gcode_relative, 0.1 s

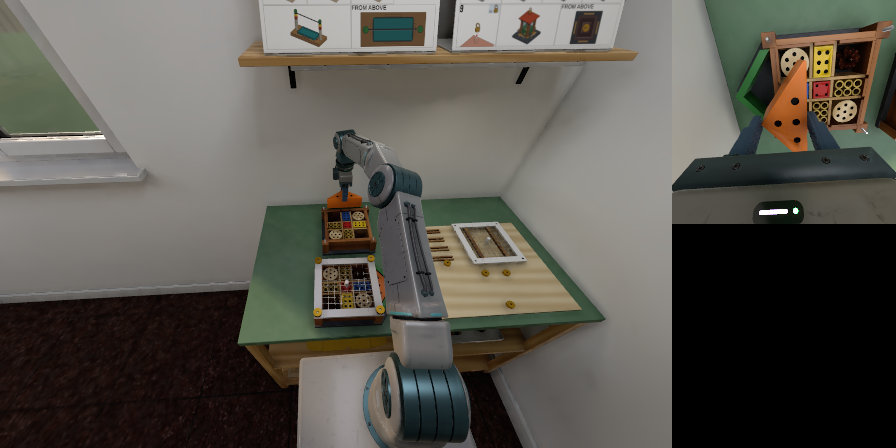R 756 57 173, 0 0 -100, -100 0 0, 58. Base. Camera 5 144 772, 69 -5 -72, -7 -100 0

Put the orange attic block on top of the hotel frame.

G91 G1 X0.1 Y0.5 Z-0.1 A0.0 B0.0 C0.0 S48.3
M100 (base) 2.2 0.0 -0.6
